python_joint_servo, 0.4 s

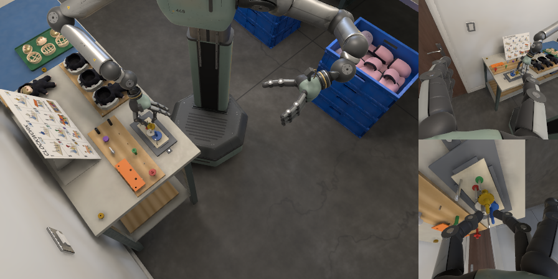R joints 47 61 -82 122 -46 -33 7, 413 -173 889, 27 29 -92, -56 82 9, 17, tips 0 -18 145, 23 97 133, 0 17 147, -23 98 133. L joints -30 59 57 121 -62 39 145, 438 344 1271, 52 -82 -25, -86 -51 -10, 126, tips 0 76 145, 23 -74 147, 0 -74 147, -23 -74 147. Torso joints 858. Base. Camera 1028 262 2175, -41 -10 -91, -21 98 -1
right.servo_j([0.818, 1.059, -1.425, 2.138, -0.803, -0.582, 0.120])
right.gripper.move(0.017)
right.move_thumb(0.000, -0.018, 0.145)
right.move_index(0.023, 0.097, 0.133)
right.move_middle(0.000, 0.017, 0.147)
right.move_ring(-0.023, 0.098, 0.133)
left.servo_j([-0.528, 1.024, 0.988, 2.112, -1.084, 0.674, 2.531])
left.gripper.move(0.126)
left.move_thumb(0.000, 0.076, 0.145)
left.move_index(0.023, -0.074, 0.147)
left.move_middle(0.000, -0.074, 0.147)
left.move_ring(-0.023, -0.074, 0.147)
torso.move(0.858)
base.move(0.000, 0.000, 0.000)

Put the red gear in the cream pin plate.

right.servo_j([0.970, 0.985, -1.355, 2.129, -1.031, -0.513, 0.311])
right.gripper.move(0.023)
right.move_thumb(0.000, -0.020, 0.145)
right.move_index(0.023, 0.102, 0.129)
right.move_middle(0.000, 0.019, 0.147)
right.move_ring(-0.023, 0.102, 0.129)
left.servo_j([-0.527, 1.028, 0.984, 2.109, -1.082, 0.673, 2.532])
